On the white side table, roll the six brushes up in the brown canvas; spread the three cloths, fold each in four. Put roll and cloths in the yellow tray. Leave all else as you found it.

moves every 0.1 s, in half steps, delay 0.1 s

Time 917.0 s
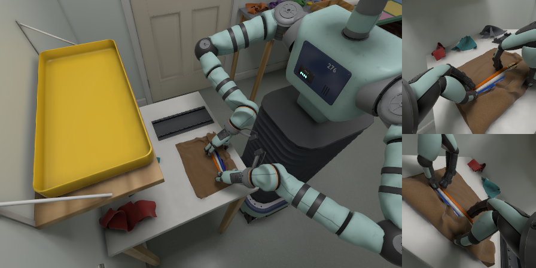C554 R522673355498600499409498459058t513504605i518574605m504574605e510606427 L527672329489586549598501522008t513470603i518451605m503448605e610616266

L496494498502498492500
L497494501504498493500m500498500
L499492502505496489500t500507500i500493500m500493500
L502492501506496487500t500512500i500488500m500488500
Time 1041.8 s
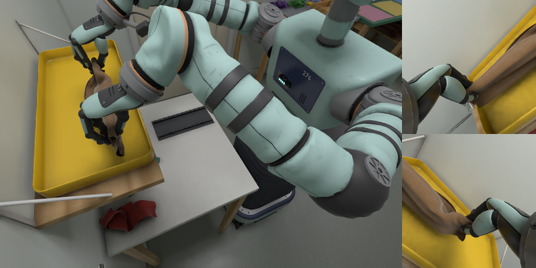C554 R440572347478597490411476461000t512529605i518540605m503540605e487562429 L462572300479597490589524539000t513473605i519460605m504460606e552562276

R504486500 L504486500
R506482501498500504500 L507480499498500504500
R509480500 L506480501498500504500
R508482502498500504500 L506482501498500504500
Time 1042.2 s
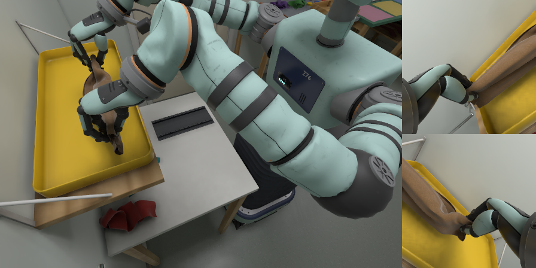C554 R441570347476597490412474461000t512529605i518540605m503540605e487562429 L462570300476597489588526539000t513473605i519460605m504460606e552561276

R506486501 L504486500
R504490500 L504490500
hold
R502498501
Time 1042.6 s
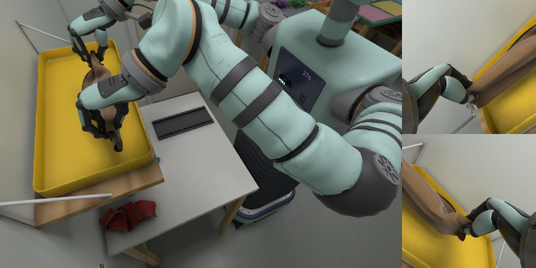C554 R442567347475596489412473461000t512529605i518540605m503540605e487560429 L463567300475596489588527539000t513473605i519460605m504460606e552560276

hold
hold
R504496502
B496500500
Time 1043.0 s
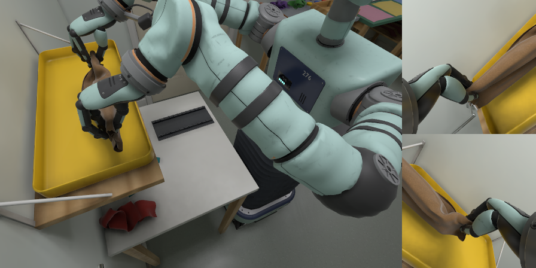C554 R441568347475596489412473461000t512529605i518540605m503540605e487561429 L463568300475596489588527539000t513473605i519460605m504460606e552560276

B483500500
L507494504 B468500500
B459500500
B458500500
